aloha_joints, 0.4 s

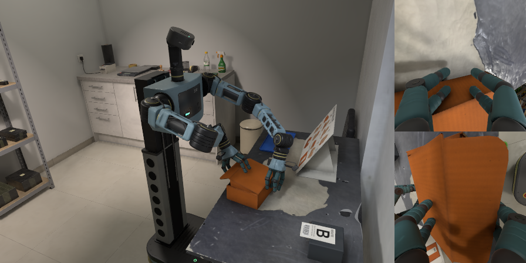R joints 78 11 -115 118 -141 88 123, 364 0 90, 51 -5 -86, -86 8 -51, 98, tips 19 -55 131, 19 59 130, -19 59 130, -19 -55 131. L joints 70 10 -93 53 -81 60 -60, 546 -17 61, -4 -40 -91, -10 -91 41, 34, tips 18 25 131, 19 -25 131, -19 -26 131, -19 25 131. Torso joints 723. Base. Camera 852 -1106 856, -49 77 -41, 86 51 -7
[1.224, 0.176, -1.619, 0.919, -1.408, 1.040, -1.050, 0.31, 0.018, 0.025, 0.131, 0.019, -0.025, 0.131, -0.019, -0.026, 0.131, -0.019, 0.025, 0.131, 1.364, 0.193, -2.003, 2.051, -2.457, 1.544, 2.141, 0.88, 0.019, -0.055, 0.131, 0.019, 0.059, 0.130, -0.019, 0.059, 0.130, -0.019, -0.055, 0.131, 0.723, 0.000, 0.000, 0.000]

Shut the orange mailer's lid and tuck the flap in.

[1.224, 0.179, -1.621, 0.928, -1.409, 1.040, -1.044, 0.31, 0.018, 0.026, 0.131, 0.019, -0.025, 0.131, -0.019, -0.026, 0.131, -0.019, 0.026, 0.131, 1.420, 0.289, -1.872, 1.953, -2.216, 1.423, 1.898, 0.73, 0.019, -0.054, 0.132, 0.019, 0.051, 0.132, -0.019, 0.051, 0.132, -0.019, -0.054, 0.131, 0.723, 0.000, 0.000, 0.000]
